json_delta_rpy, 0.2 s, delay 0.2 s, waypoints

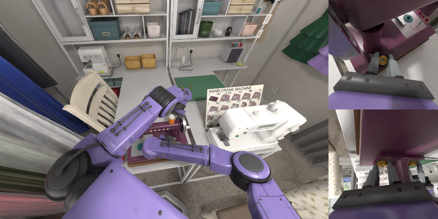R 401 139 120, 69 -25 -68, 33 94 0, 26. L 492 213 120, -71 1 -71, 1 100 0, 26. Base. Camera 118 42 719, 58 35 -74, 52 -85 0

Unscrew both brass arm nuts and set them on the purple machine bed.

{"right": {"position": {"x": -3.6, "y": -1.5, "z": 1.9}, "rotation": {"roll": 0.0, "pitch": -0.1, "yaw": 44.1}, "grip": 0.00}, "left": {"position": {"x": 0.5, "y": 0.1, "z": 0.4}, "rotation": {"roll": 0.0, "pitch": 0.0, "yaw": 43.8}, "grip": 0.00}, "base": {"forward": 0.0, "left": 0.0, "turn_left": -0.1}}
